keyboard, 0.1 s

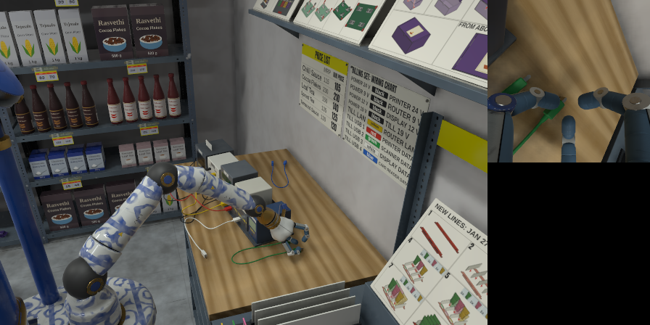R 190 907 1094, 66 75 11, 51 -34 -79, 26, tips 0 -21 133, 19 11 132, -18 10 132. Base. Camera 1790, -1 46 89, 100 2 0

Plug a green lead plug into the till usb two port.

> a2 f6 s1
